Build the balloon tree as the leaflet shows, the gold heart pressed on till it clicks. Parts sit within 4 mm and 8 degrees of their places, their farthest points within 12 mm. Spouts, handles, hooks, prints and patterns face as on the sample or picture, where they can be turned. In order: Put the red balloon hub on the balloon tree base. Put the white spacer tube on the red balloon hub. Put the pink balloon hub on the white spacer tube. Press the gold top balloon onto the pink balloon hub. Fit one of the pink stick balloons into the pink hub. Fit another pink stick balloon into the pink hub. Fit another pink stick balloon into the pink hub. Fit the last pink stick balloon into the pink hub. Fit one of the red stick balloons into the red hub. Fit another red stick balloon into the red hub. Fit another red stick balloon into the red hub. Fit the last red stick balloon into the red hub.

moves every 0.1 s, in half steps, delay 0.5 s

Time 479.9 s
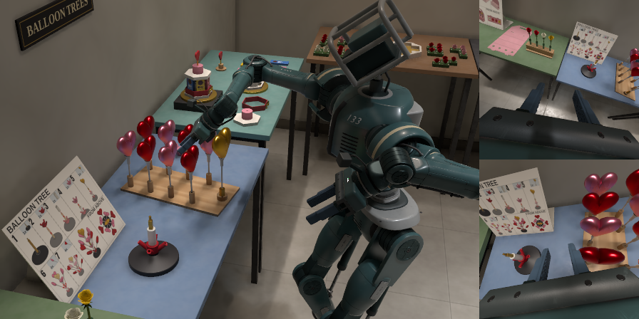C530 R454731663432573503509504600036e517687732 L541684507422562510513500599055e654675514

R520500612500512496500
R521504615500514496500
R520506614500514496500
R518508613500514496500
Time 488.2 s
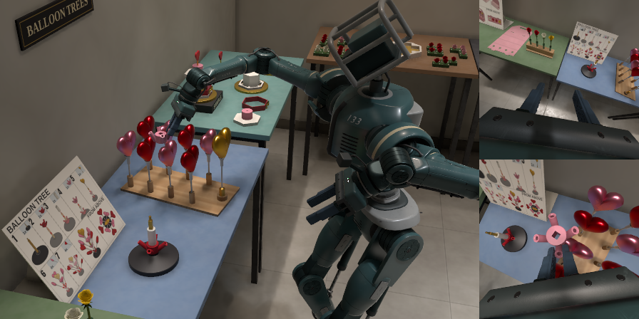C530 R441729678453587482466501594014e522683738 L541684507422562510513500599055e654675514

R495540404498482499500
R496536415499484502500
R496524439499490502500
R499516462500494500500
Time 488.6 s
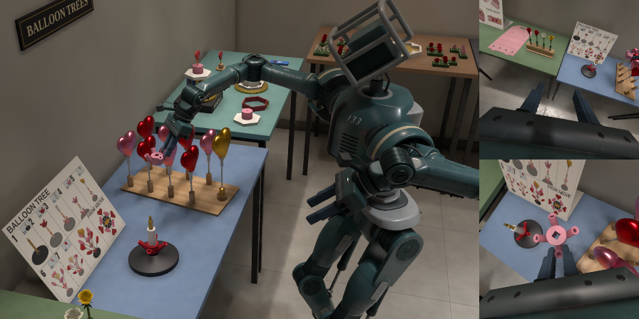C530 R440737656457587475450501587014e513686726 L541684507422562510513500599055e654675514

R499506482500496500500
R500504491
hold
hold
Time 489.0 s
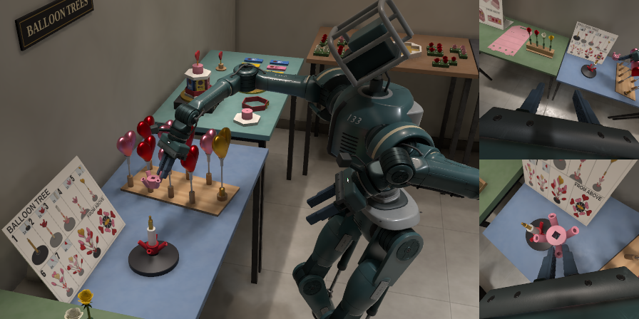C530 R438745636461587469440501580014e507689711 L541684506422562510513500599055e654675514

R500500500
hold
hold
R500500485
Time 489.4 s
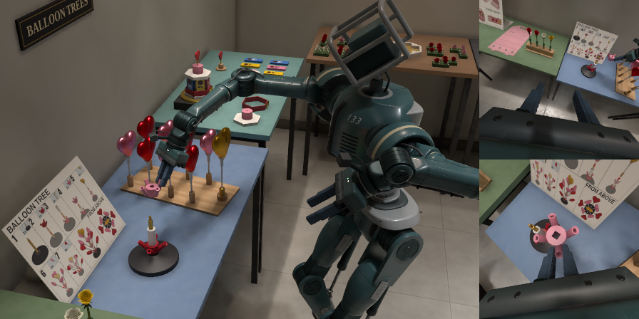C530 R438747630462587468437501578014e505690706 L541684507422562510513500599055e654675514

R502500466
R504500443500498500500
R500500430
R501502424501498503500
R502504431501498503500
R502510451
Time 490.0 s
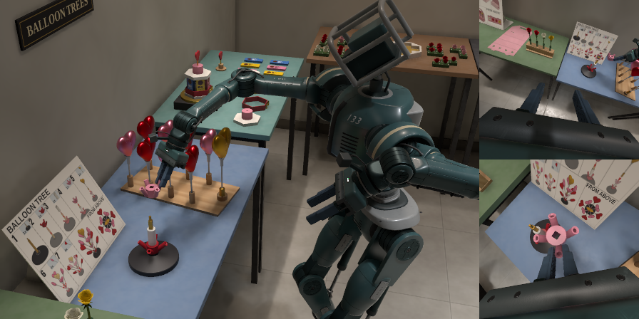C530 R438748629462587468437501578014e505691705 L541684507422562510513500599055e654675514

R500518470
R499526487
R500530496
R500528500
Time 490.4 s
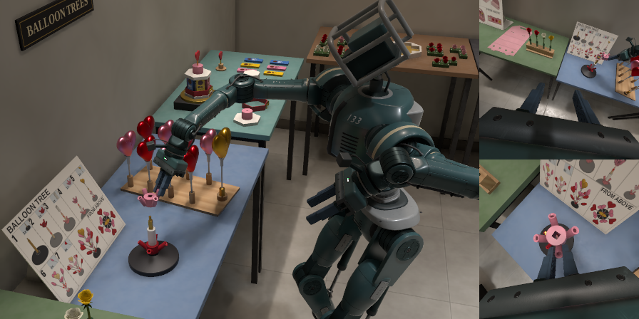C530 R438748617462587468436501577014e503691693 L541684507422562510513500599055e654675514

R502526501
R500516500
R498508499
hold
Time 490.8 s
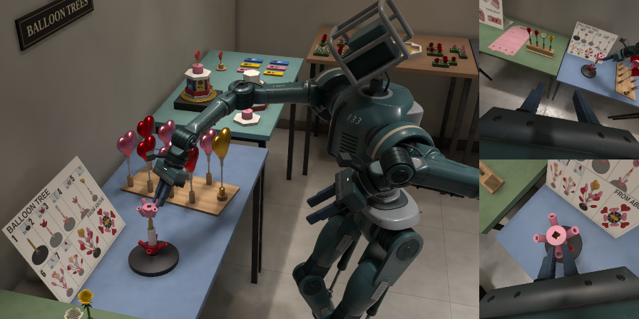C530 R439752608462587468436500576014e503694685 L541684507422562510513500599055e654675514

hold
R503502499
hold
R502502501
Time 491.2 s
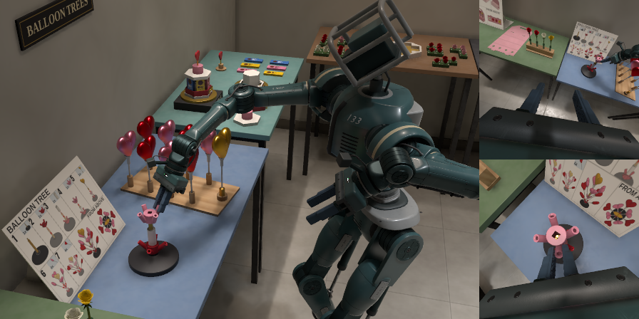C530 R439756608462586468436500576014e503696685 L541684507422562510513500599055e654675514

hold
hold
R499500502
hold
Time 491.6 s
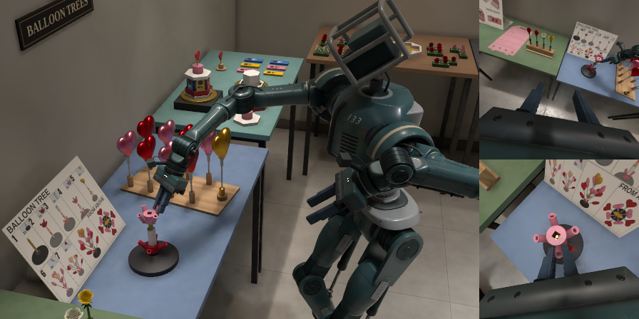C530 R439757607461586468436500577014e503696685 L541684507422562510513500599055e654675514

R498500499
hold
R501500498
R501502498
R500506500500498500500
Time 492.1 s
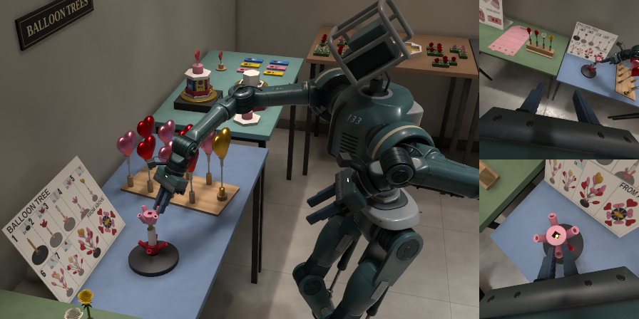C530 R439757608462586468436500576014e503697685 L541684507422562510513500599055e654675514

hold
hold
hold
R500506500
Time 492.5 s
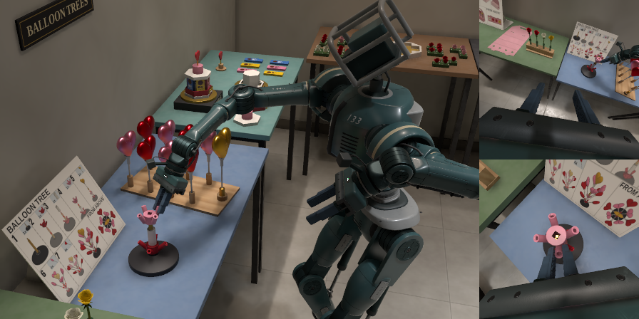C530 R439757607462586468436500577014e503697685 L541684507422562510513500599055e654675514

R500514500
R500522500
R500524500
R502520501
R500516500
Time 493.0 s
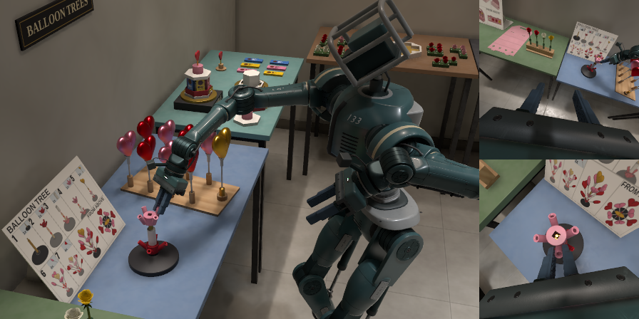C530 R439758608462587467435500576014e503697685 L541684507422562510513500599055e654675514

R500508500
hold
hold
R500500500500500500524
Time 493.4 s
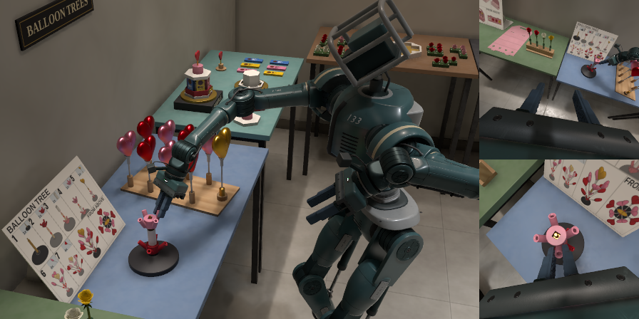C530 R438762608462587467435500576014e504699684 L541684507422562510513500599055e654675514

hold
hold
hold
hold
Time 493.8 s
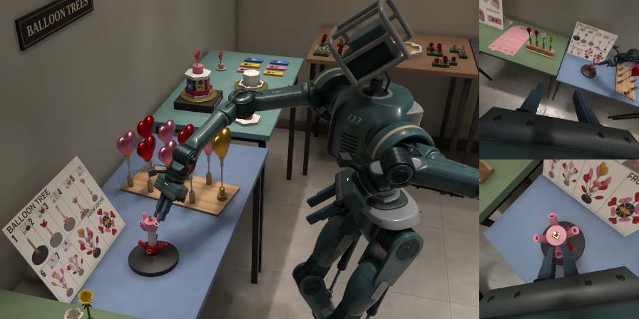C530 R439764607462587467435500576014e504700684 L541684507422562510513500599055e654675514

hold
hold
hold
R506486505
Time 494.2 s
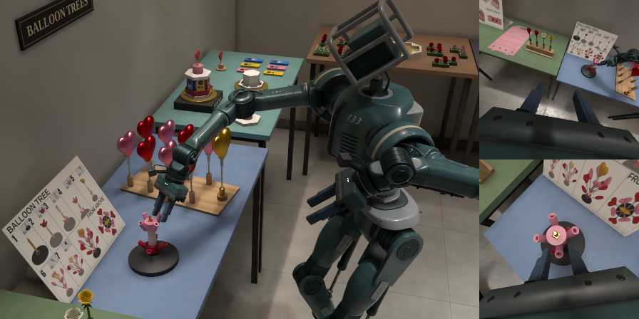C530 R439764607462586467435500576038e504700684 L541684507422562510513500599055e654675514

R512470512
R520454520
R525446528499500502517e498456549
R525442546497500503500e502456573
R529440563496500505500
R530442575496500505500
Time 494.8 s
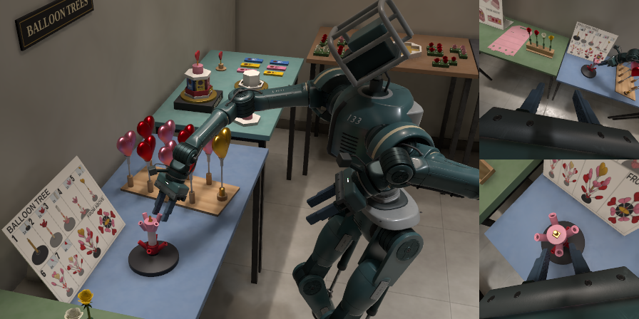C530 R439762608462587467435500576038e504700685 L541684506422562510513500599055e654675514

R530440579495500506500
R531440582493500506500
R531438584492498508500
R531440582495498506500
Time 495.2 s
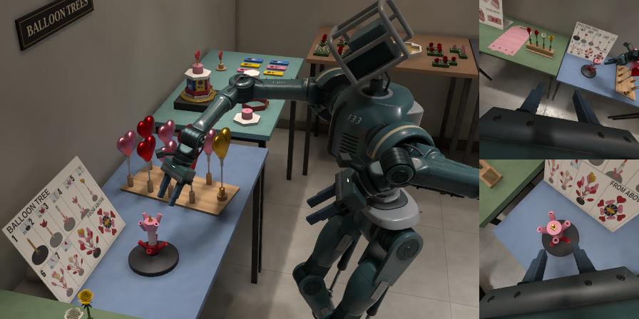C530 R444753614461586467435500576049e504692696 L541684506422562510513500599055e654675514

R531440582495500506500
R531442582495500506500
R531442582495500506500
R531440582495500506500
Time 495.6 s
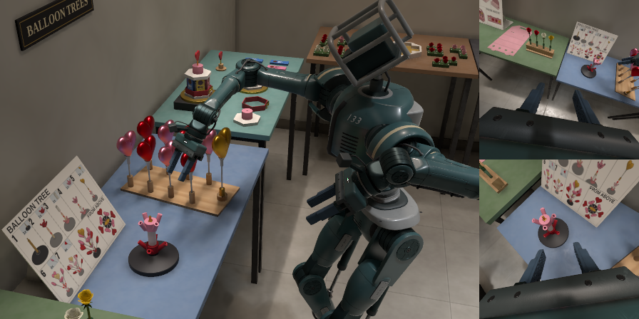C530 R451739633456582462435500576055e509686717 L541684507422562510513500599055e654675514

R531440582493498506500
R531440584493498506500
R531440584495500506500
R531440582495500506500
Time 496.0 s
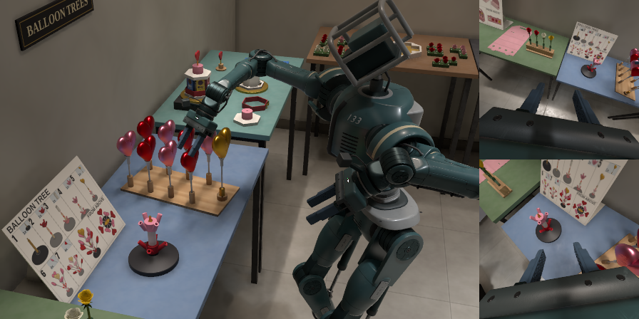C530 R458726650452578459435500576055e520684736 L541684506422562510513500599055e654675514

R531440582495500506500
R531442582495500506500
R531442582495500506500
R530442579493500506500
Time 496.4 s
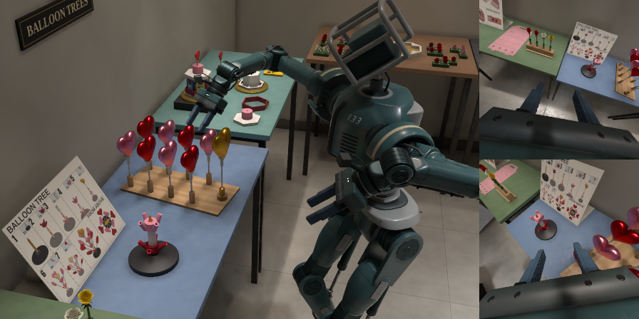C530 R465713668448573455434500575055e535685751 L541684507422562510513500599055e654675514

R530442581493500506500
R528446576495500506500e544524509
R525452566495500506500e532524506
R518464548
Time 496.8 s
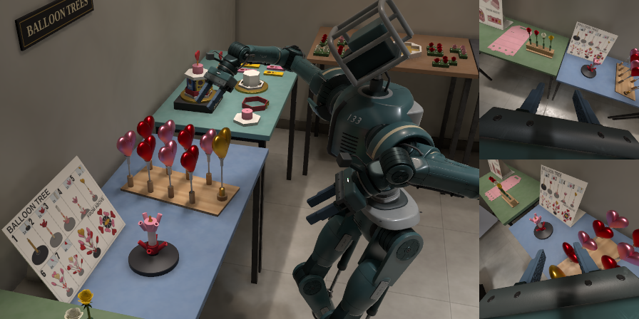C530 R472701685445568452434500575055e551688760 L541684507422562510513500599055e654675514

R512476532497500501500
R506488516
hold
hold
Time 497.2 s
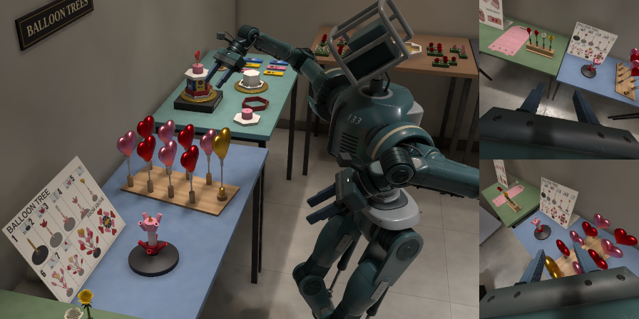C530 R478689702441563449434500575055e563693764 L541684507422562510513500599055e654675514

hold
hold
hold
B501498499
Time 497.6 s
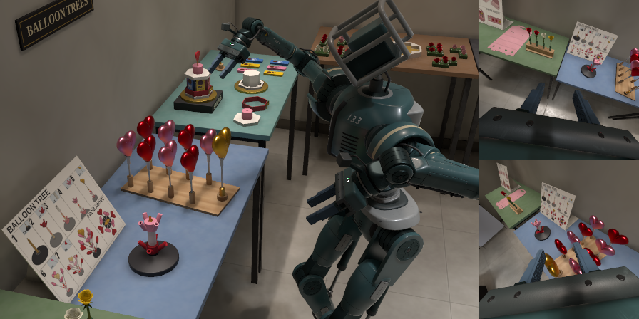C530 R481684707441561448434501575055e566695764 L541684507422562510513500599055e654675514

B502494497
B503489495
B504485493
B506482491
B507478489
B508475487
B509471485
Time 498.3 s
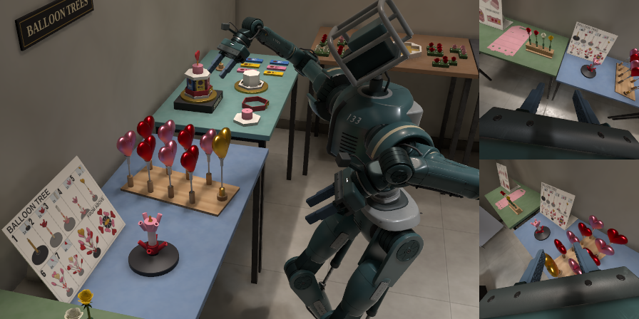C530 R480684708441561448434500576055e566695765 L540684507422561510513500599055e653675515

B510468484
B511466483
B511464482
B511463482
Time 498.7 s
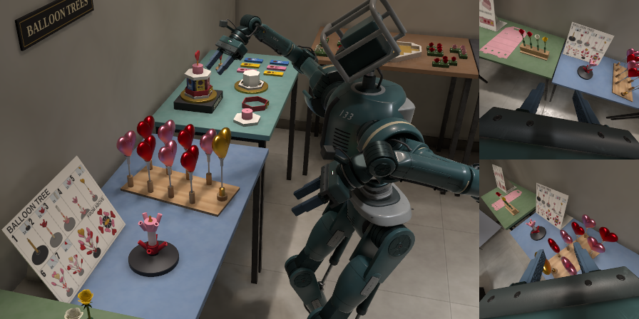C530 R478684718439561450436500577055e565695773 L532684516422562512516500599055e645675520

B512462481
B513461480
B512461480
B512461481
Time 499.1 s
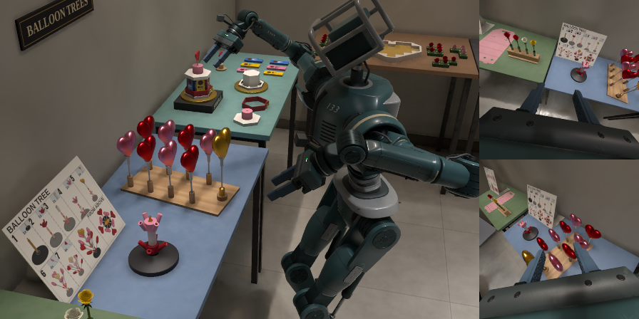C530 R474684736437561452440500580055e564695786 L519684531423562516520500598055e632675530

B512461481
B512462481
B511465482
B510467483
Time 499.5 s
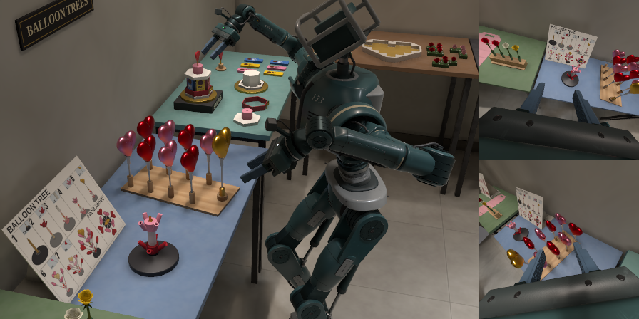C530 R471684758434561456445501583055e563695803 L504684551424562520526500597055e617675543

B509470485
B509472486
B508475488
B507479489
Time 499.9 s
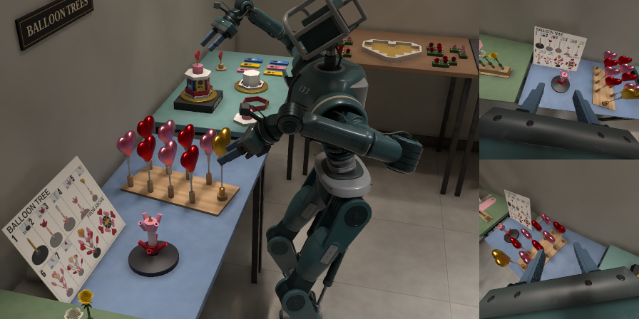C530 R468684780432561460450501586055e563695819 L490684571425562525531500595055e602675557

B505483491
B504486493
B503490496
B502495497
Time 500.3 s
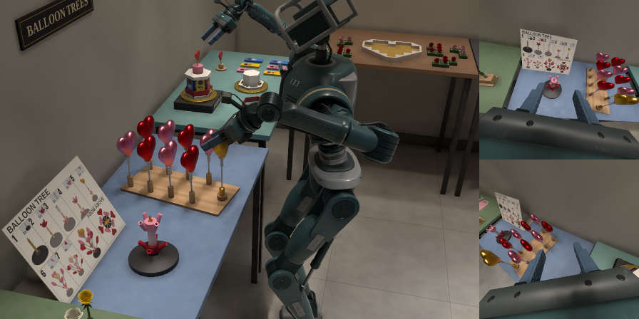C530 R468684798430561463454501589055e564695833 L479684588426562528535500593055e591675569

hold
hold
hold
hold
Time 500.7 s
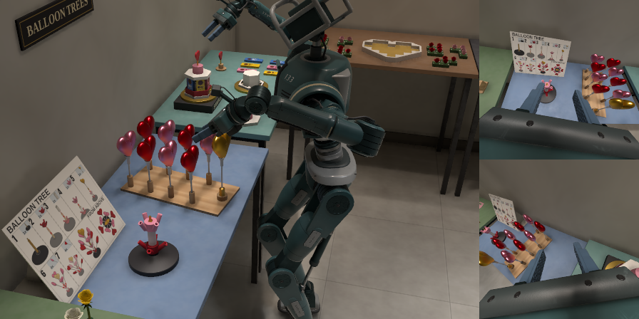C530 R467684808429561465456501590055e565695841 L473684599427562530538500592055e584675576

hold
hold
L496512509500502500484
L488528521500504500500
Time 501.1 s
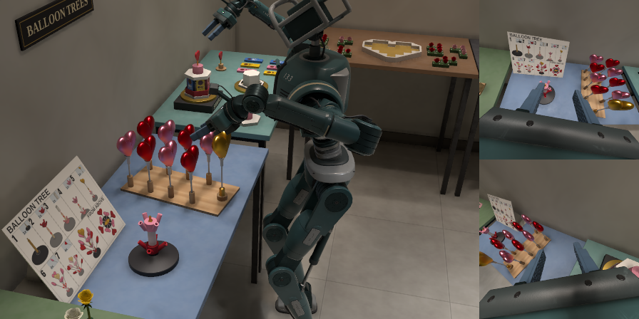C530 R467684810429561465456501590055e565695842 L472684600427562530539500592055e583675578

L479550537500508500500
L474566548500510500500
L472578558500512500500
L474582563500514500500
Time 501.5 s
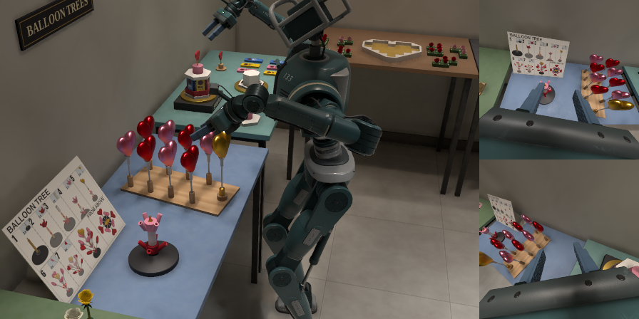C530 R467684810429561465457501590055e565695842 L472684600427562530539500592055e583675578

L483584567500514500500
L491586570502514501500
L499586572502514501500
L502584569500514500500
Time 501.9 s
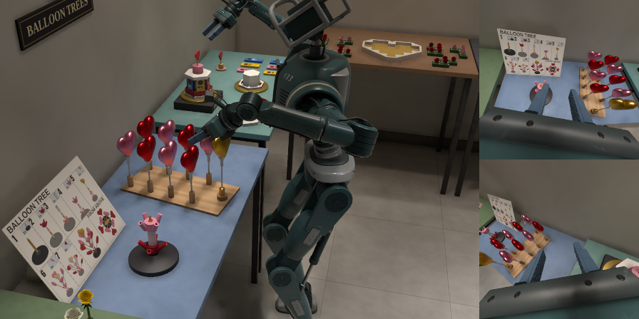C530 R467684810429561465457501590055e565695842 L469691606429562533542500591039e580676576

L507584569500514500500
L510584570500514500500
L516582573500514500500
L517580571500512500500
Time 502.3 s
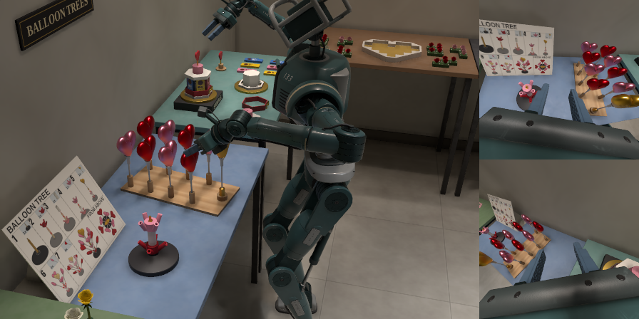C530 R467684810429561465457501590055e565695842 L464709619432562540551500586039e572679574

L519582570500512500500
L524582570500514500500
L527582567500514500500
L532582567500512500500
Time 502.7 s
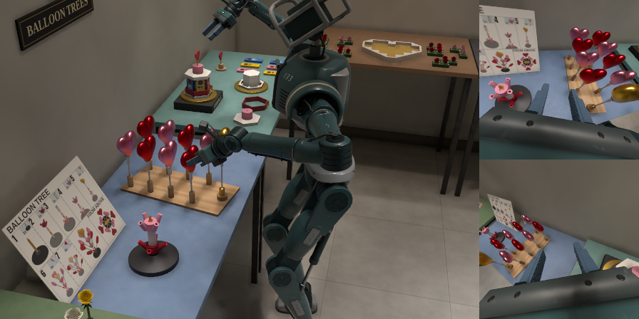C530 R467684810429561465457501590055e565695842 L465730636437561548560500580039e564685573

L539580565500512500500
L544580563500512500500
L550576559500512500500
L555574557500512500500
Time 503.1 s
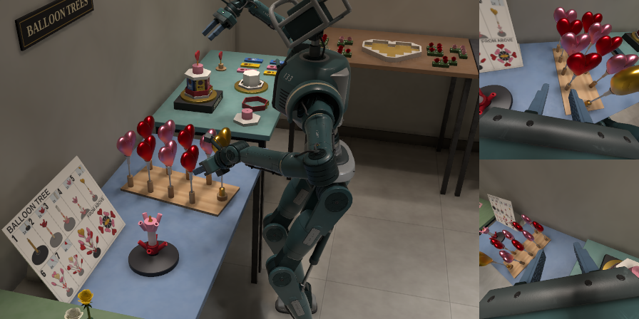C530 R467684810429561465457501590055e565695842 L469747651442561554568500574039e556697573

L555568553497510501500
L548560545497508501500
L534542532500506500500
L522526521e514528513
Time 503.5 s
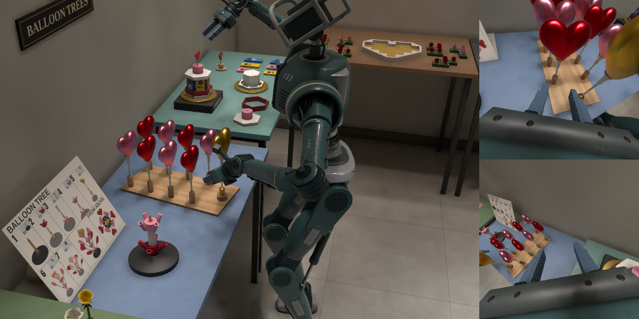C530 R467684810429561465457501590055e565695842 L477765665447561559574499567039e551711576

L511512509500502500500e514520508
L506508505e511512505
L504504502500502500500e507508503
Le507506503
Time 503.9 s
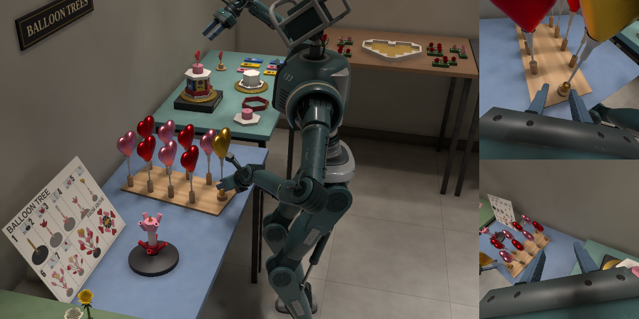C530 R467684810429561465456501590055e565695842 L488780677451562562579500562039e552725581

L500500500
hold
hold
hold
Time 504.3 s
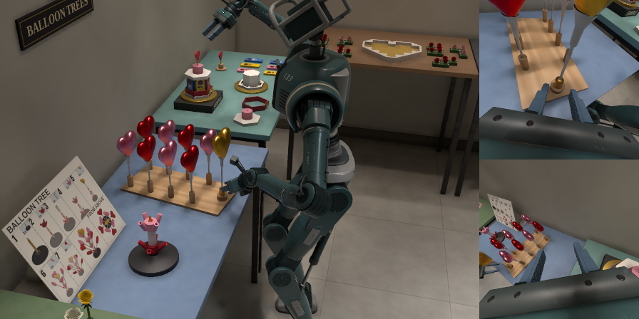C530 R467684810429561465456501590055e565695842 L491783680453562563580500560039e555730583

L493506506500500500497
L487516514e498528519
L482524525500500500497e500544530
L479526528
L479528528498500499497
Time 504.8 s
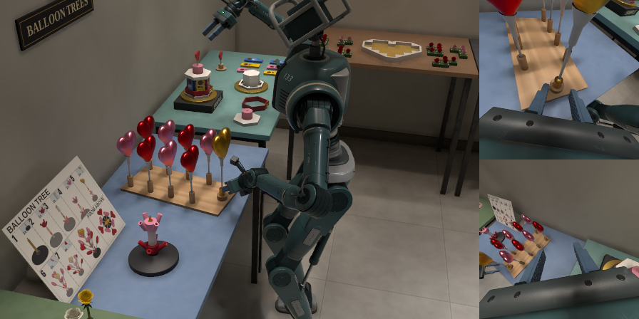C530 R467684810429561465457501590055e565695842 L492784680453562563580500559039e556730583

L480526526
L484520521500500500497
L488516517
L494510508500500500497
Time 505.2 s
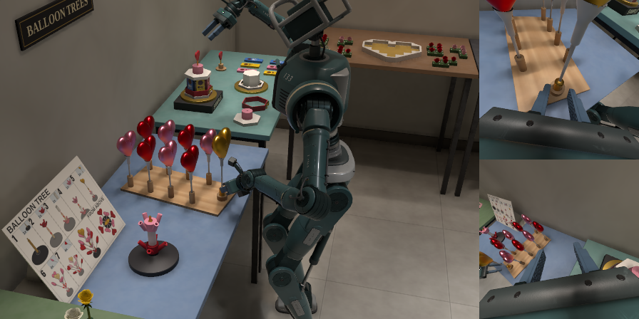C530 R467684810429561465457501590055e565695842 L490786682453562563580500559033e556736587

L498502504
L500500500500500500497
hold
L500500500500498500497
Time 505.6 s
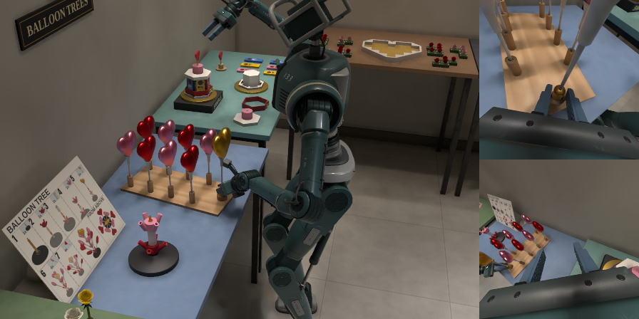C530 R467684810429561465457501590055e565695842 L485792688453562563580500559027e553743593

hold
L500500500500500500500
hold
hold
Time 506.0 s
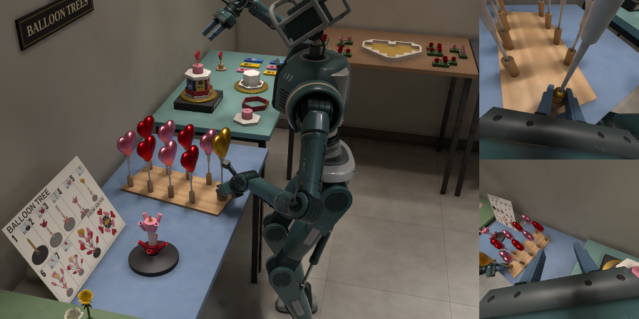C530 R467684810429561465457501590055e565695842 L484793689453562563580500559021e552744594

L501484498
L501466498
L496448494
L492442483500498500500
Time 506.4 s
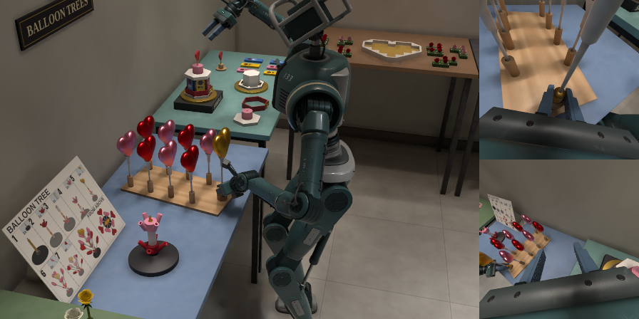C530 R467684810429561465457501590055e565695842 L484793690453562563580500560020e552744594

L484444458500494500500
L475452434500492500500
L466458419500492500500
L463460411500490500497
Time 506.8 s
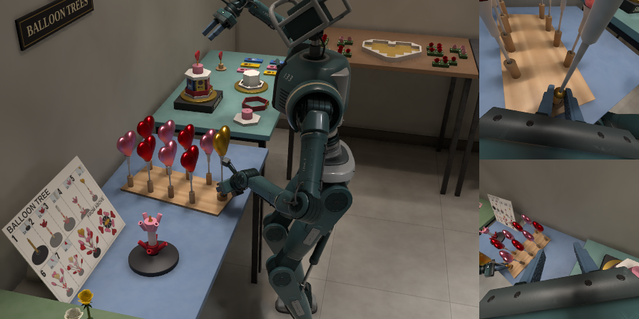C530 R467684810429561465456501590055e565695842 L484790689453562563580500560020e552743593

L463460407500490500496e505406454
L464460409500490500508e507406459
L464460409500490500500
L464460409500490500500
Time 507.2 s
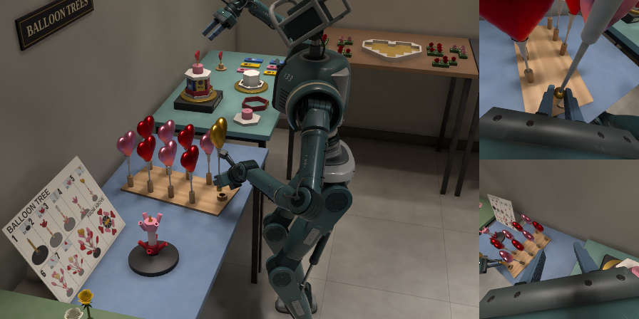C530 R467684810429561465456501590055e565695842 L481778681451562561578500563020e551734586

L463458407500488500500
L463460407500488500500
L462460409500490500500
L461460410500490500500
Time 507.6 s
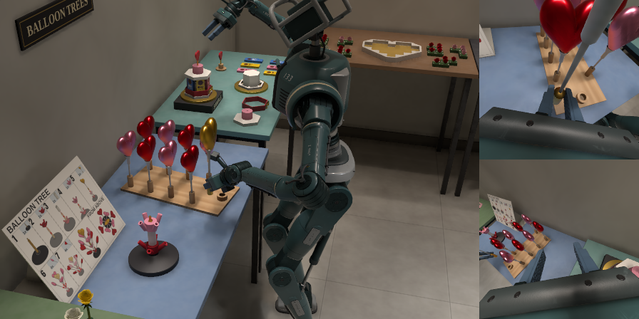C530 R467684810429561465456501590055e565695842 L474770664447562558574500567019e552715577

L461460410500490500500
L463460411500490500500
L465462417500490500500
L471468428500490500500
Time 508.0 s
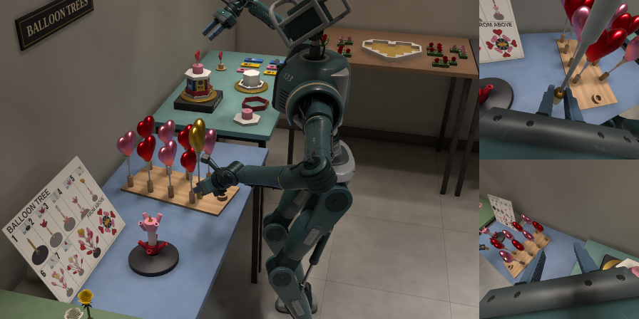C530 R467684810429561465457501590055e565695842 L466760642442562553568500574019e556700573

L479476449
L486484468500496500500
L492494483
L497498492
